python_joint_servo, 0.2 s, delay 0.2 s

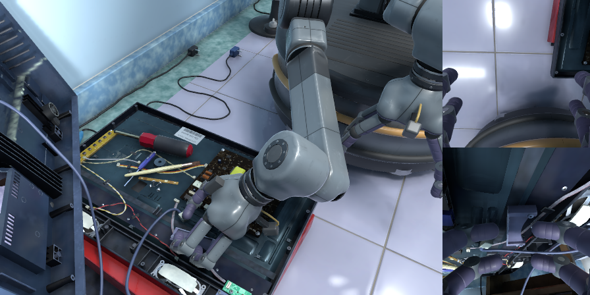R joints 20 -6 -28 59 -35 -82 17, 682 -179 86, 28 -55 -79, 94 32 11, 37, tips 22 -29 156, 22 28 156, -22 27 156, -22 -27 156. L joints -10 2 -30 123 -3 -113 118, 421 96 203, 0 0 -100, 0 -100 0, 151, tips 22 88 176, 22 -88 176, -22 -88 176, -22 88 176. Torso joints 74. Camera 975 55 666, -63 -36 -69, -51 86 2
right.servo_j([0.343, -0.112, -0.490, 1.026, -0.602, -1.430, 0.303])
right.gripper.move(0.037)
right.move_thumb(0.022, -0.029, 0.156)
right.move_index(0.022, 0.028, 0.156)
right.move_middle(-0.022, 0.027, 0.156)
right.move_ring(-0.022, -0.027, 0.156)
left.servo_j([-0.174, 0.036, -0.522, 2.144, -0.060, -1.975, 2.067])
left.gripper.move(0.151)
left.move_thumb(0.022, 0.088, 0.176)
left.move_index(0.022, -0.088, 0.176)
left.move_middle(-0.022, -0.088, 0.176)
left.move_ring(-0.022, 0.088, 0.176)
torso.move(0.074)

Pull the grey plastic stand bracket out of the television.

right.servo_j([0.315, -0.117, -0.444, 1.197, -0.562, -1.534, 0.181])
right.gripper.move(0.071)
right.move_thumb(0.022, -0.045, 0.174)
right.move_index(0.022, 0.045, 0.174)
right.move_middle(-0.022, 0.045, 0.174)
right.move_ring(-0.022, -0.044, 0.174)
